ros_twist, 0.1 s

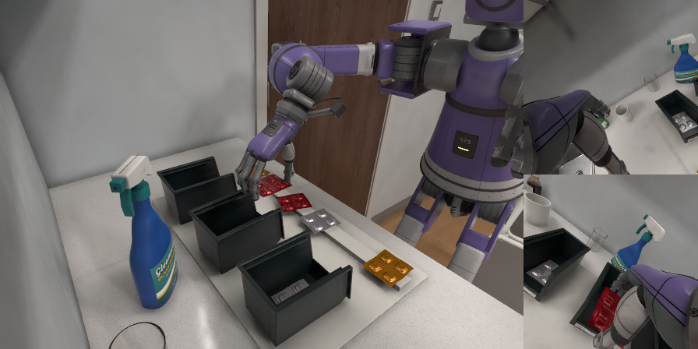R 550 -176 139, 0 0 -100, 100 -5 0, 71, tips 15 4 124, 21 90 125, 4 90 125, -13 91 121. L 543 183 363, 0 0 -100, -100 0 0, 96, tips 15 12 123, 21 -106 124, 4 -106 125, -13 -107 122. Base. Camera 926 232 492, -56 -65 -51, -76 65 0

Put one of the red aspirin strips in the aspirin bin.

right_twist: {linear: {x: 0.009, y: -0.019, z: 0.003}, angular: {x: -0.02, y: -0.06, z: 0.07}}
right_gripper: {position: 0.056}
right_thumb: {thumb_x: 0.000, thumb_y: 0.000, thumb_z: 0.000}
right_index: {index_x: 0.000, index_y: 0.000, index_z: 0.000}
right_middle: {middle_x: 0.000, middle_y: 0.000, middle_z: 0.000}
right_ring: {ring_x: 0.000, ring_y: 0.000, ring_z: 0.000}
left_twist: {linear: {x: 0.000, y: 0.000, z: 0.000}, angular: {x: 0.00, y: 0.00, z: 0.00}}
left_gripper: {position: 0.096}
left_thumb: {thumb_x: 0.000, thumb_y: 0.000, thumb_z: 0.000}
left_index: {index_x: 0.000, index_y: 0.000, index_z: 0.000}
left_middle: {middle_x: 0.000, middle_y: 0.000, middle_z: 0.000}
left_ring: {ring_x: 0.000, ring_y: 0.000, ring_z: 0.000}
cmd_vel: {linear: {x: 0.000, y: 0.000}, angular: {z: 0.00}}
